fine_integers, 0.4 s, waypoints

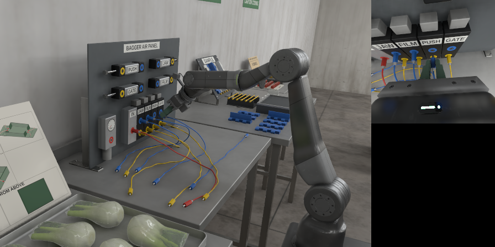R 731 -147 137, 71 0 -71, 0 -100 0, 12. Base. Camera 52 1123 538, 40 -87 -29, -90 -43 6
73108,-14713,13671,-29007,30,-11967,1203,0,0,0

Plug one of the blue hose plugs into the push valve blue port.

73630,-14753,13579,-28930,-96,-12077,5,-8,3,0
